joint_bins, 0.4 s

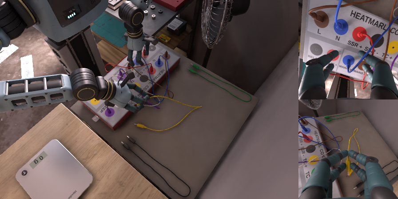R joints 103 60 -114 121 -97 32 -96, 489 -98 145, 39 56 -73, 90 -42 15, 0, tips 19 -7 130, 19 6 130, -19 12 131, -19 -12 132. L joints 122 22 -130 132 -85 55 28, 315 84 77, 4 5 -100, 33 -94 -3, 44, tips 19 30 131, 19 -30 131, -19 -44 131, -19 44 130. Torso joints 732. Base. Camera 745 -328 751, -34 35 -87, 77 64 -4

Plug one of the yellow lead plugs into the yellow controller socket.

128 128 128 128 128 128 128 0 128 128 128 128 128 128 128 128 128 128 128 128 134 133 134 130 138 134 123 137 128 138 128 128 118 128 128 134 128 128 122 128 128 128 128 128
